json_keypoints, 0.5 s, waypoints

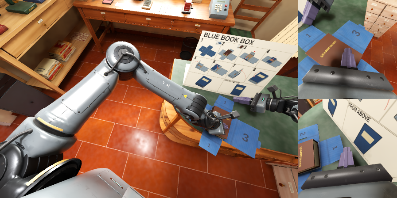R 696 -269 869, 13 74 -66, 98 -18 0, 0. L 489 -240 888, 36 -71 -61, -89 -45 0, 0. Base. Camera 212 32 1420, 36 22 -91, 52 -85 0
{"right": {"points": [680.5, -357.6, 948.2, 686.5, -267.3, 868.8, 706.2, -270.8, 868.8]}, "left": {"points": [445.3, -155.3, 960.6, 479.7, -244.8, 887.7, 497.5, -235.7, 887.8]}, "base": [0.0, 0.0, 0.000]}

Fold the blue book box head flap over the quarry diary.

{"right": {"points": [653.9, -357.1, 990.0, 659.4, -266.7, 910.7, 679.1, -270.2, 910.6]}, "left": {"points": [440.2, -155.8, 959.0, 474.3, -245.0, 885.7, 492.2, -236.0, 885.8]}}
